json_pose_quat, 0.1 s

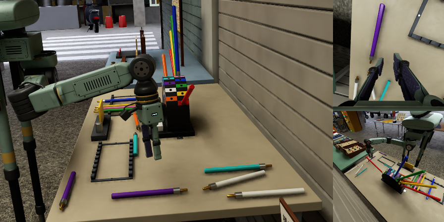R 625 -454 903, 8 -6 -100, -29 95 -8, 26. Base. Camera 587 -1487 1351, 7 95 -30, 100 -9 -4
{"arm": {"position": [0.625, -0.454, 0.903], "rotation": [0.033, -0.147, 0.988, -0.037], "gripper": 0.026}, "base": [0.000, 0.000, 0.000]}

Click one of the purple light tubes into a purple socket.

{"arm": {"position": [0.618, -0.504, 0.874], "rotation": [0.005, -0.031, 0.999, -0.007]}}
